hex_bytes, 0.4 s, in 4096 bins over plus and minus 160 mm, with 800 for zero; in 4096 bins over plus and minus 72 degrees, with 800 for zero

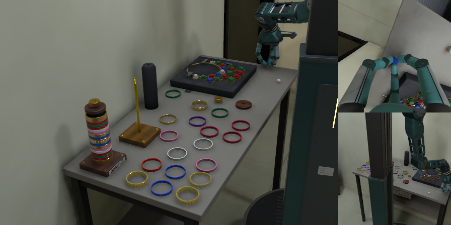R 384 712 1652, -1 100 1, -58 0 -82, 12, tips 0 -12 153, 15 8 152, -12 7 152. Base. Camera 739, -2 49 87, 100 5 0

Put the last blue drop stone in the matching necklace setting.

79D85065280B7C5B54FFF800800800800800800800800800800800800
